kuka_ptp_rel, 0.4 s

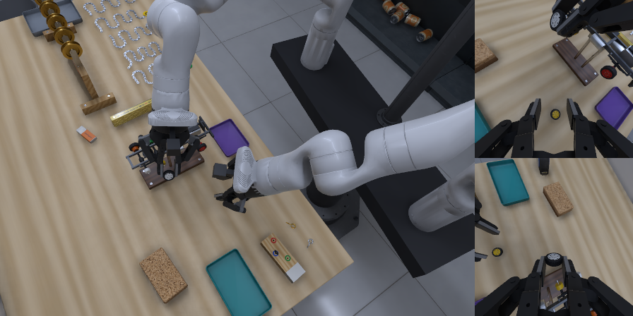R joints 20 46 -1 60 -21 51 67, 708 11 159, 26 42 -87, 95 -26 17, 25. L joints -1 32 -24 105 -15 13 23, 603 88 118, 43 -40 -81, -48 -86 18, 40. Camera 744 364 828, -25 -41 -88, -91 40 7

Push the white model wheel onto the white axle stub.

R: PTP_REL {A1 4.76, A2 5.24, A3 4.79, A4 -12.70, A5 8.75, A6 9.71, A7 0.57}
R: GRIP(0.0)
L: PTP_REL {A1 20.02, A2 -2.63, A3 18.84, A4 5.55, A5 2.70, A6 -6.91, A7 -7.55}
